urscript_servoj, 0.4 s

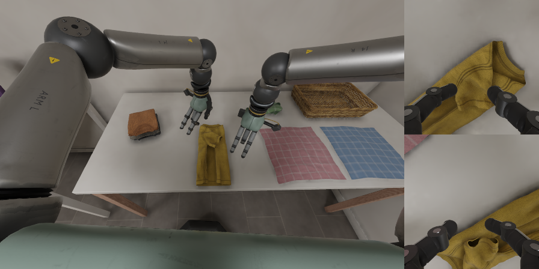R joints 117 33 -122 110 -65 15 11, 508 -168 123, 1 3 -100, -90 44 1, 33, tips 0 -27 145, 23 102 130, 0 24 146, -23 102 130. L joints 107 6 -115 74 -71 23 -64, 598 25 124, 0 -1 -100, 74 -68 1, 36, tips 0 29 145, 23 -103 129, 0 -25 146, -23 -102 129. Torso joints 693. Base. Camera 132 1 612, 61 3 -79, 4 -100 0
servoj([2.0381, 0.5721, -2.1267, 1.9187, -1.1375, 0.2642, 0.1848]) # right
rq_move(188) # right
set_thumb([0.000, -0.027, 0.145]) # right
set_index([0.023, 0.102, 0.130]) # right
set_middle([0.000, 0.024, 0.146]) # right
set_ring([-0.023, 0.102, 0.130]) # right
servoj([1.8720, 0.1021, -2.0083, 1.2933, -1.2462, 0.3978, -1.1209]) # left
rq_move(182) # left
set_thumb([0.000, 0.029, 0.145]) # left
set_index([0.023, -0.103, 0.129]) # left
set_middle([0.000, -0.025, 0.146]) # left
set_ring([-0.023, -0.102, 0.129]) # left
set_torso([0.693])
set_base([0.000, 0.000, 0.0000])

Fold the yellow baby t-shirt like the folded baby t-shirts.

servoj([2.0329, 0.6203, -2.1001, 2.0690, -1.0943, 0.2057, 0.1383]) # right
set_index([0.023, 0.102, 0.129]) # right
set_middle([0.000, 0.025, 0.147]) # right
set_ring([-0.023, 0.103, 0.128]) # right
servoj([1.8340, 0.2694, -1.8757, 1.6297, -1.2607, 0.2509, -0.7081]) # left
rq_move(185) # left
set_thumb([0.000, 0.027, 0.145]) # left
set_middle([0.000, -0.025, 0.147]) # left
set_ring([-0.023, -0.103, 0.129]) # left
set_base([0.000, 0.000, 0.0001])
